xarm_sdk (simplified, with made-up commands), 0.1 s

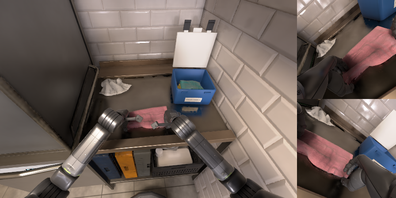R 453 -145 879, 15 4 -99, 99 -7 14, 16, tips 15 31 124, 20 63 125, 4 62 125, -13 58 122, -27 60 109. L 466 70 883, 0 -5 -100, -100 7 0, 47, tips 15 -15 124, 21 -78 125, 5 -77 125, -13 -79 122, -27 -81 109. Base. Head -6 46. Camera 71 -8 1476, 69 -7 -72, -10 -100 0
right.set_servo_cartesian([452.8, -145.2, 878.9, 171.8, -3.1, 86.3])
right.set_gripper_position(142)
right.move_thumb(15.0, 31.2, 123.8)
right.move_index(20.5, 62.7, 124.6)
right.move_middle(3.8, 61.7, 125.1)
right.move_ring(-12.7, 57.9, 121.9)
right.move_little(-27.0, 60.2, 109.5)
left.set_servo_cartesian([465.5, 70.1, 882.7, -179.8, -3.0, -94.1])
left.set_gripper_position(419)
left.move_thumb(15.3, -15.3, 124.0)
left.move_index(20.7, -78.0, 125.1)
left.move_middle(4.6, -77.1, 125.0)
left.move_ring(-12.5, -78.7, 121.7)
left.move_little(-27.2, -81.2, 109.2)
base.move(0.0, 0.0, 0.0)
head.move(-5.6, 45.7)

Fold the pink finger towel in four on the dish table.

right.set_servo_cartesian([452.9, -145.2, 878.4, 171.8, -3.1, 86.3])
right.set_gripper_position(144)
right.move_thumb(15.2, 31.5, 123.9)
right.move_index(20.4, 63.1, 124.7)
right.move_middle(3.8, 61.6, 125.2)
right.move_ring(-12.7, 58.7, 121.9)
right.move_little(-27.1, 60.7, 109.5)
left.set_servo_cartesian([478.8, 70.5, 882.0, -179.9, -3.0, -94.1])
left.move_thumb(15.1, -15.0, 124.0)
left.move_index(21.7, -78.3, 126.1)
left.move_middle(4.7, -77.6, 125.3)
left.move_ring(-12.6, -78.8, 121.6)
left.move_little(-27.1, -81.4, 109.1)
base.move(0.0, -0.2, 0.0)
head.move(-5.6, 45.8)
